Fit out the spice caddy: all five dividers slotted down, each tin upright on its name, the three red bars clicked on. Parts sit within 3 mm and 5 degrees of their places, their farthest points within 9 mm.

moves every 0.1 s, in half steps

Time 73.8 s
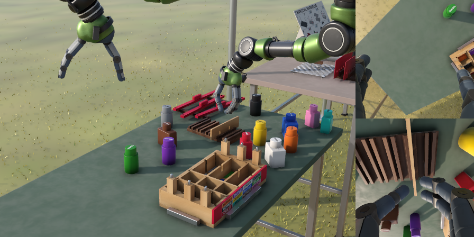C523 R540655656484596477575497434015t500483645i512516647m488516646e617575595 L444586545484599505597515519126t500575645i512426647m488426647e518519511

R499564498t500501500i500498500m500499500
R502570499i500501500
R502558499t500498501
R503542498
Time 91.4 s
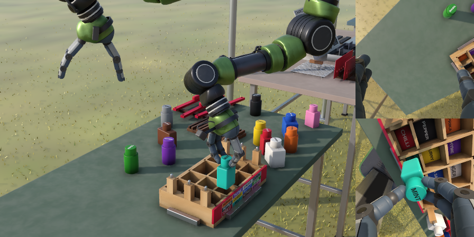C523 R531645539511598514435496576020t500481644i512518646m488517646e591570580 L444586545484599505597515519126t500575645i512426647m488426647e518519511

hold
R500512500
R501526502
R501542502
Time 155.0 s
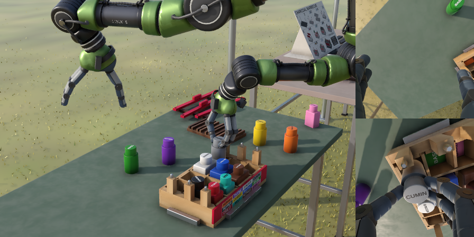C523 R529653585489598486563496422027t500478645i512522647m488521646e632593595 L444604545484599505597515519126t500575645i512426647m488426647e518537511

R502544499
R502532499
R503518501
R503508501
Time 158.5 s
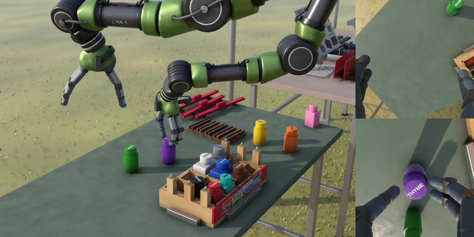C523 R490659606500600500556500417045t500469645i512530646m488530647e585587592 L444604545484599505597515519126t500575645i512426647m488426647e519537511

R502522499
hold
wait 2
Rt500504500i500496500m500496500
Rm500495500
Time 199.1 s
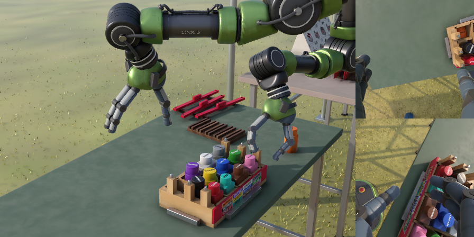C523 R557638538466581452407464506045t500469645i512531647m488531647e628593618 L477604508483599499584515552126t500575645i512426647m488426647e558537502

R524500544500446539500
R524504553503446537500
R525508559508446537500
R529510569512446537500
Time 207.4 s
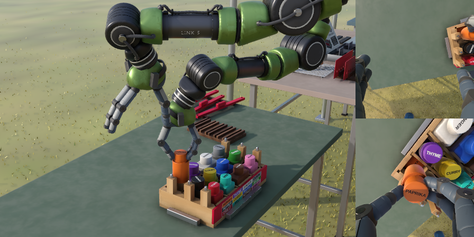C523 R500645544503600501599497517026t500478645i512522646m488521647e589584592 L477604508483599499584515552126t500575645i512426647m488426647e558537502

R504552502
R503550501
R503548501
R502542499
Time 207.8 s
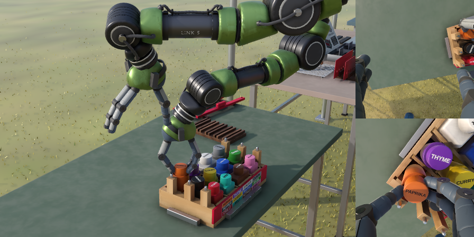C523 R500653544502600501599497517026t500478645i512522646m488521647e589584592 L477604508483599499584515552126t500575645i512426647m488426647e558537503

R503530501
R501520502
Rt500520493
hold
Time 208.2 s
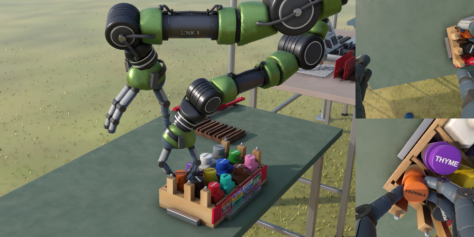C523 R500659544502600501599498517026t500478645i512522646m488521647e588583592 L477604508483599499584515552126t500575645i512426647m488426647e558537503

R503500501
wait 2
Rt500510497i500491497m500491497
R503498501t500499500i500499500m500499500
Rt500499500i500501500m500501500
R503496501t500498500i500503500m500503500
R501480502500502500500t500497500i500504500m500504500
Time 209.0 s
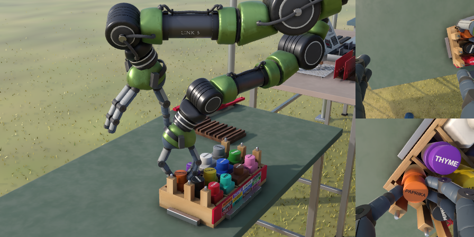C523 R500658544502600501599498517032t500475645i512524647m488523647e588583592 L477604508483599499584515552126t500575645i512426647m488426647e558537503

R501462506498508501500t500493500i500507500m500508500
R498450520498530501500
R494450538497554502500
R484460556497580502500
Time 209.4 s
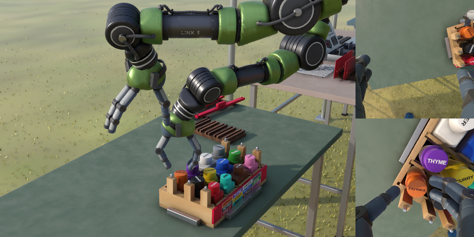C523 R499651548502600499600498496044t500469645i512530647m488530647e589584593 L477604508483599499584515552126t500575645i512426647m488426647e558537503

R478476569496596505500
R469488578496606505500
R467494582496608505500
R463496584496610505500
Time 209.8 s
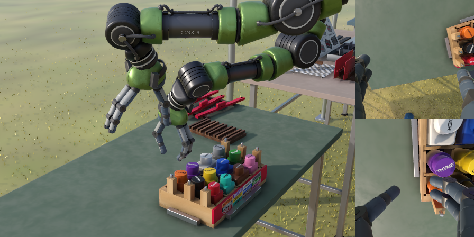C523 R494649561498600496579499438045t500468645i512530647m488531647e586583593 L477604508483599499584515552126t500575645i512426647m488426647e558537503

R464498588496610505500
R464498593496608505500
R467498598496608505500
R469496602496608505500
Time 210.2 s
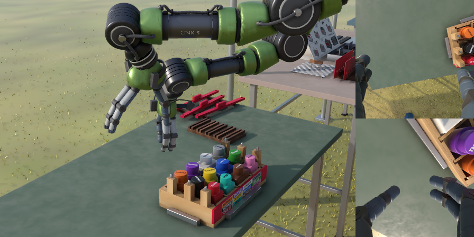C523 R487649577493600496525497403045t500468645i512531647m488531647e576578594 L477604508483599499584515552126t500575645i512426647m488426647e558538502

R471496605494608506500
R476496609494608506500
R481498613495608503500
R486498615495610503500
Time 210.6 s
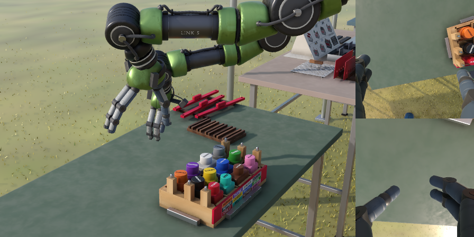C523 R482649596488599498461494408045t500468645i512531647m488531647e566572599 L477604508483599499584515552126t500575645i512426647m488426647e558538503

R491498619495610503500
R496496620496608505500
R502496622496608505500
R509496622495608503500
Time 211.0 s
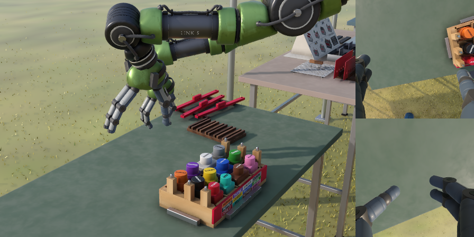C523 R481649617486599504413490452045t500468645i512531647m488531647e557565609 L477604508483599499584515552126t500575645i512426647m488426647e558538502

R515496624494608501500
R519496623494608501500
R525496622494608501500
R534496621494610501500
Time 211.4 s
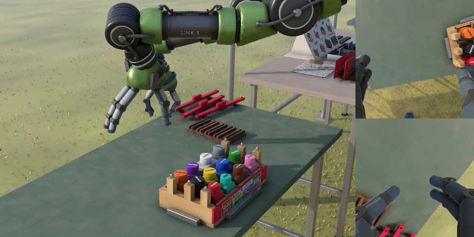C523 R483649639489599508402488515045t500468645i512531647m488531647e552560623 L477604508483599499584515552126t500575645i512426647m488426647e559538503

R538494619494610501500
R545496617494608501500
R548496613496608500500
R555496609496608500500
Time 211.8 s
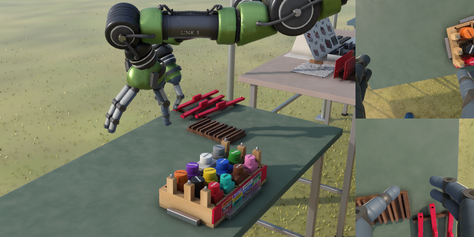C523 R490649660495599510432489572045t500468645i512531647m488531647e557561637 L477604508483599499584515552126t500575645i512426647m488426647e559538503

R557496606494608501500
R562496603493608500500
R565496599493608500500
R569498594492608498500
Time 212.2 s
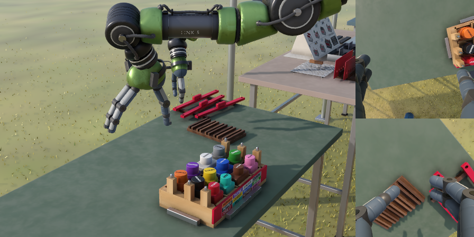C523 R500649678501600507490493599045t500468645i512531647m488531647e568567647 L477604508483599499584515552126t500575645i512426647m488426647e558538502

R570498589493608500500
R574498582493610500500
R575496577493610500500
R576496571493608500500
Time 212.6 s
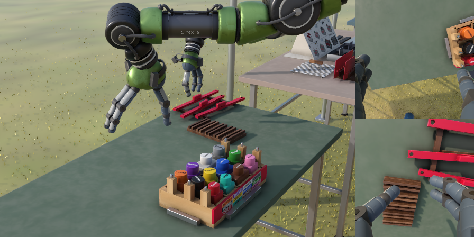C523 R511649691504600501546498589045t500468645i512531647m488531647e582575651 L477604508483599499584515552126t500575645i512426647m488426647e558537502

R574498568493608500500
R574498563493608500500
R574498559493608500500
R573498553493608500500
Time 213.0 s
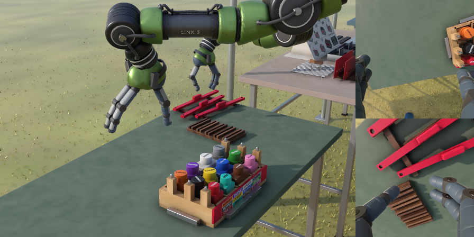C523 R525649704502600492594501535045t500468645i512531647m488531647e594582649 L477604508483599499584515552126t500575645i512426647m488426647e558537502

R569502550495608499500
R565508548495608499500
R559514545495602499500
R541512530496572500500
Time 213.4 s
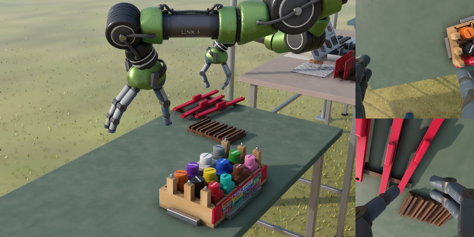C523 R535650711498599489598500480045t500468645i512531647m488531647e603586644 L477604508483599499584515552126t500575645i512426647m488426647e558537502

R520504514498538501500
hold
R502498499
hold
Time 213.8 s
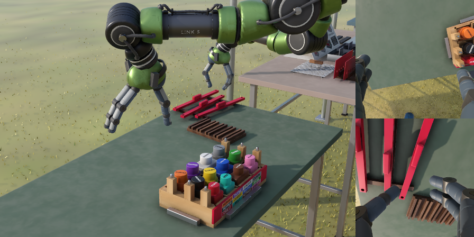C523 R537651713495599488593500464045t500468645i512531647m488531647e605587642 L477604508483599499584515552126t500575645i512426647m488426647e558537502

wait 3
R503496498
hold
hold
R502498496
hold
hold
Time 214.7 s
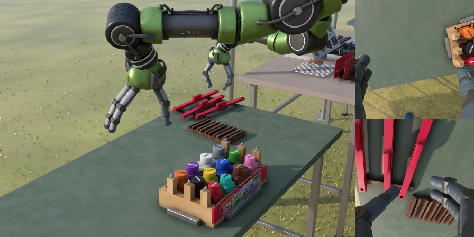C523 R537651713496599488593500464045t500468645i512531647m488531647e605587642 L477604508483599499584515552126t500575645i512426647m488426647e558537502

R515514514500532500500
R529530529497560499500
R532540535497570499500
R524536530497556499500
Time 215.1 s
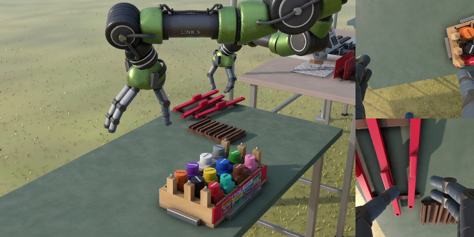C523 R541656718492599488578499437045t500468645i512531647m488531647e606588642 L477604508483599499584515552126t500575645i512426647m488426647e558537502

R515522517500534500500
hold
hold
hold
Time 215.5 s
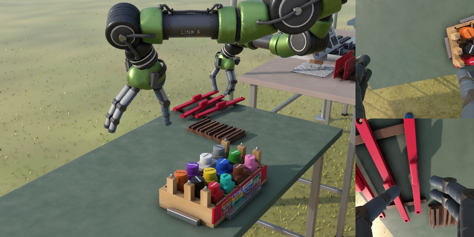C523 R542658719491599489571499429045t500468645i512531647m488531647e606588642 L477604508483599499584515552126t500575645i512426647m488426647e558537502

hold
R502518496500500500500t500508500i500495500m500494500
R501540495t500510500
R500560496t500505500i500495500
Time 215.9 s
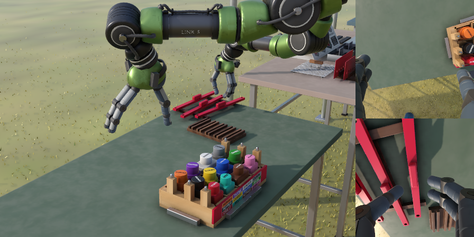C523 R542661719491599489571498429036t500474645i512527647m488527647e606587642 L477604508483599499584515552126t500575645i512426647m488426647e558537502

R501564497t500504500i500495500m500494500
R502554499i500495500m500495500
R503538498t500503499i500498499m500497499
R503520498t500508498i500494498m500494498
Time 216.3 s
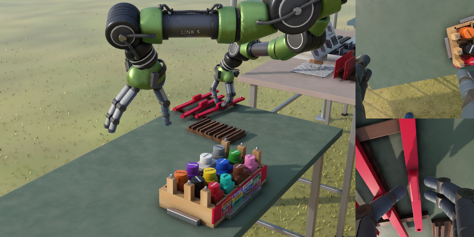C523 R542671719492599489571498429027t500478645i512522647m488522647e604586645 L477604508483599499584515552126t500575645i512426647m488426647e558537502

Rt500501500i500498500m500498500
Rt500504499i500496499m500496499
Rt500497501i500501501m500502501
Rt500497501
Rt500501501i500498501m500498501
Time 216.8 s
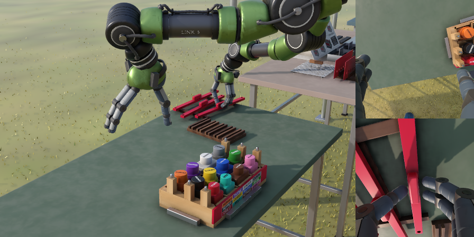C523 R542673719491599489571498429023t500480645i512520646m488520646e604586645 L477604508483599499584515552126t500575645i512426647m488426647e558537502

Ri500496500m500496500
Rt500504500i500495500m500495500
Rt500504500i500495500m500495500
Rt500504500i500495500m500495500
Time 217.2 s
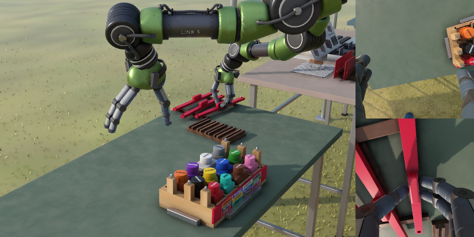C523 R542672719491599489571498429015t500483645i512516647m488515647e604586645 L477604508483599499584515552126t500575645i512426647m488426647e558537502

Rt500504500i500495500m500495500
Rt500499500i500495500m500495500
Rt500504499i500497499m500497499
Rt500513494i500491496m500491496
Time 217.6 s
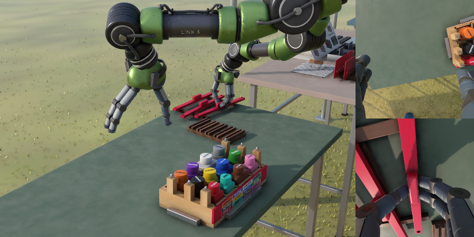C523 R542672719491599489571498429011t500484646i512512647m488512647e604586645 L477604508483599499584515552126t500575645i512426647m488426647e558537502

Rt500521490i500486493m500486493
R502494499t500522489i500485493m500484493
R502476499501494502500i500484493m500483492
R501454495504482502500
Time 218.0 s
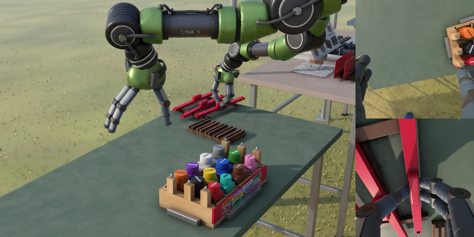C523 R542672719491599489571499430008t500487644i512512646m488512647e604586645 L477604508483599499584515552126t500575645i512426647m488426647e558537502

R499424482510458506500
R498404464513434506500
R493398444518412508500
R489406425520402507500
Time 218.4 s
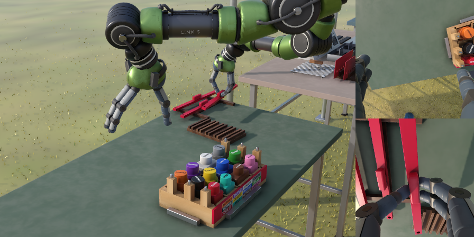C523 R541657714491599494590505457008t500487644i512512646m488512646e608589638 L477604508483599499584515552126t500575645i512426647m488426647e558537502

R486422413521396504500
R485434407522394501500
R486448404523394500500
R486458404525394499500
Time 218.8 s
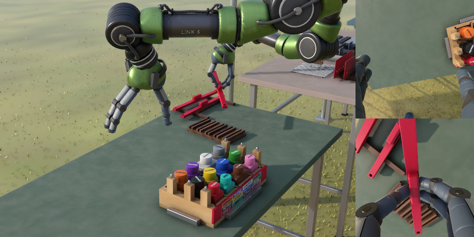C523 R538645699491600503598508519008t500487644i512512646m488512646e612591631 L477604508483599499584515552126t500575645i512426647m488426647e558537502

R486466404527396498500
R487470406530396496500
R489476407532396495500
R489480409532398495500
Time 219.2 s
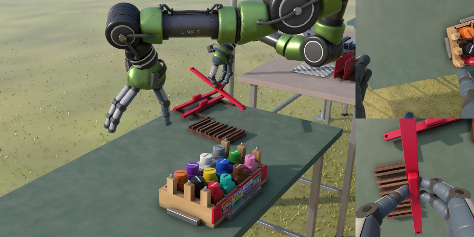C523 R535640684488598515568497573008t500487644i512512646m488512646e614592625 L477604508483599499584515552126t500575645i512426647m488426647e558537502

R490482411534398494500
R488484412536400495500
R489486414539400496500
R489488414540402497500
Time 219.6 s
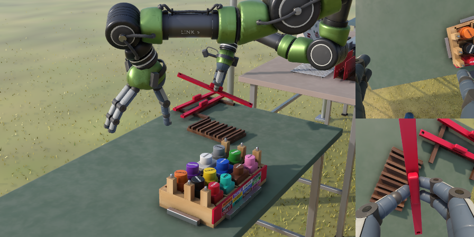C523 R533637669478594526514476596008t500487644i512512646m488512646e617593620 L477604508483599499584515552126t500575645i512426647m488426647e558537503

R492490415542402496500
R490490416544404495500
R490492416543404494500
R490494416543402491500
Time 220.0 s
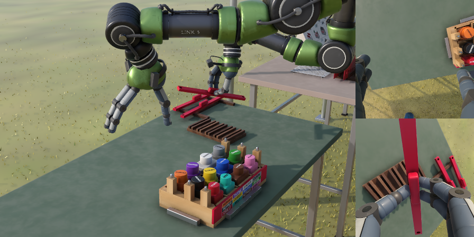C523 R531636654463587533460453579008t500487644i512512646m488512646e623593615 L477604508483599499584515552126t500575645i512426647m488426647e558537502

R490494416542402489500t500519491i500483492
R491496417541402487500
R489496418541404487500
R489496418541404487500
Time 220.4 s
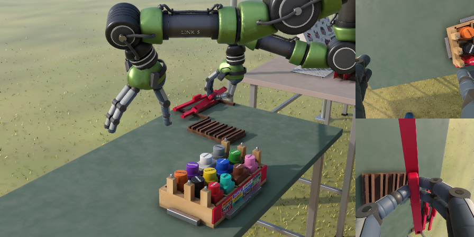C523 R528635640450582529423443529008t500487644i512512646m488512646e627593614 L477604508483599499584515552126t500575645i512426647m488426647e558537503

R488496417540402486500
R486496418538402482500
R486498418536402479500
R486498418533402478500
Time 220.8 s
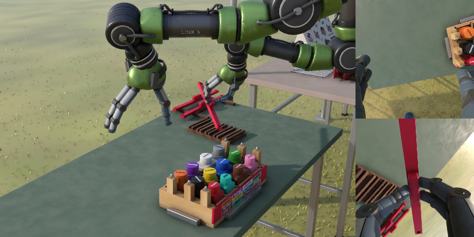C523 R526635627444581518418449475008t500487644i512512646m488512646e628593614 L477604508483599499584515552126t500575645i512426647m488426647e558537503

R485498416532400479500
R486498413533398481500
R486498413531398482500
R487498410528398481500
